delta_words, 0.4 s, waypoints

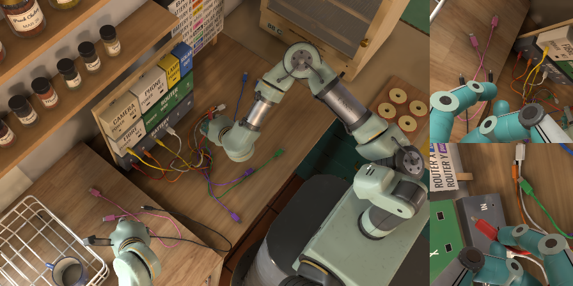R 17 1189 675, -31 66 68, -14 68 -72, 13, tips 0 27 100, 8 0 144, -9 1 144. L -198 1035 290, -28 77 58, -34 -64 69, 20, tips 0 -28 100, 12 -7 146, -11 -7 146. Base. Camera 1333, 2 89 45, 100 -2 0

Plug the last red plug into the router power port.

R left 36 up 20 near 14 tipnear 1 ccw 21 tipleft 6 close 13t500500500i487499493m514497492 L right 0 open 1t500500499i501499499m500500500 B500500500
